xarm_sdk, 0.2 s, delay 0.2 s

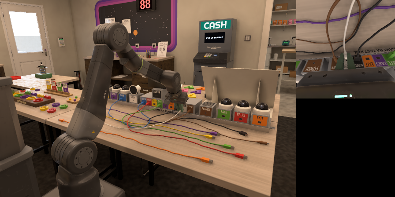R 671 -125 62, 49 -1 -87, 1 100 0, 9. Base. Camera -304 -561 453, 80 53 -29, 55 -84 -3
arm.set_servo_cartesian([670.9, -125.1, 61.6, -180.0, 29.6, 179.3])
arm.set_gripper_position(71)
base.move(0.0, 0.0, 0.0)

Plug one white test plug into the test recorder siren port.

arm.set_servo_cartesian([676.6, -125.5, 57.5, -180.0, 29.7, 179.2])
arm.set_gripper_position(0)
base.move(0.1, 0.0, 0.0)
